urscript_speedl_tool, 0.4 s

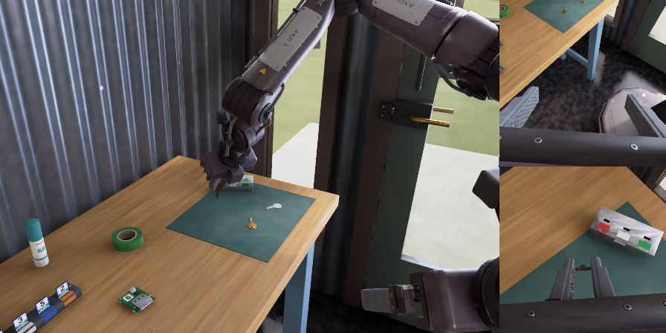R -67 479 884, -28 83 49, 87 0 49, 20. L 190 322 346, -16 67 72, 99 7 16, 110. Camera 538, 1 44 90, 100 -1 0

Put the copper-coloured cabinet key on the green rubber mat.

speedl(in_tool([-0.045, -0.007, 0.016, 0.02, 0.01, -0.02]), a=5) # right
rq_move(222) # right
speedl(in_tool([0.000, 0.000, 0.000, 0.00, 0.00, 0.00]), a=5) # left
rq_move(0) # left
